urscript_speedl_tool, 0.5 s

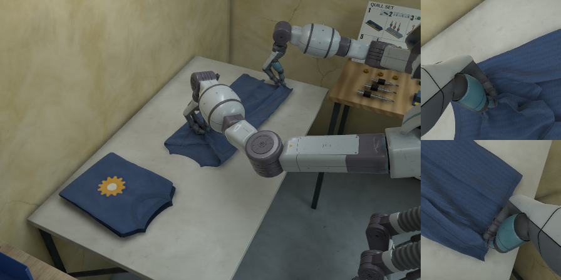R 328 1155 1735, 46 83 -33, -68 56 47, 0, tips 20 47 154, 31 61 154, 6 61 154. L -36 1145 1381, 39 91 -16, 84 -42 -35, 0, tips 22 -47 154, 31 -67 155, 6 -62 155. Base. Camera 1989, -1 66 75, 100 1 0

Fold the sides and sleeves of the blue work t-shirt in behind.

speedl(in_tool([0.000, 0.000, 0.000, 0.00, 0.00, 0.00]), a=5) # right
rq_move(255) # right
set_thumb([0.000, 0.000, 0.000]) # right
set_index([0.000, 0.000, 0.000]) # right
set_middle([0.000, 0.000, 0.000]) # right
speedl(in_tool([-0.012, -0.017, 0.003, 0.00, 0.00, 0.00]), a=5) # left
rq_move(255) # left
set_thumb([0.000, 0.000, 0.000]) # left
set_index([0.000, 0.000, 0.000]) # left
set_middle([0.000, 0.000, 0.000]) # left
set_base([0.000, 0.000, 0.000])
